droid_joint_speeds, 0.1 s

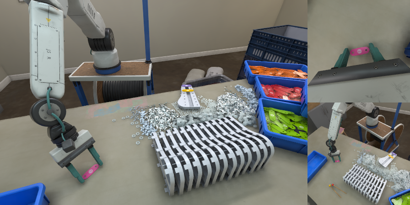R joints -3 44 97 -132 -30 -93, 927 93 15, 27 39 -88, 82 -57 0, 60. Camera 1178 322 481, -80 -4 -60, -3 100 -3

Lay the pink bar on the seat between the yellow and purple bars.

[0.00, -0.05, 0.01, -0.04, -0.02, 0.05, 0.55]
